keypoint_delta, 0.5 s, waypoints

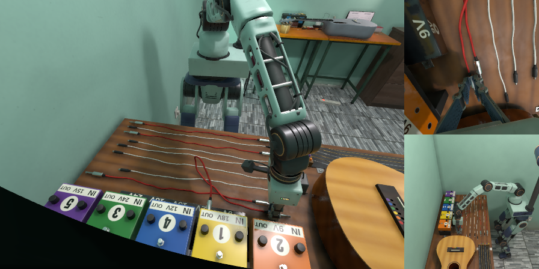R 211 523 240, 13 99 -3, 20 0 98, 13. Base. Camera 545, 1 69 73, 100 -1 0

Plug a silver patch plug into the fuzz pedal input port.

R495470508500500507500500481 B500500500
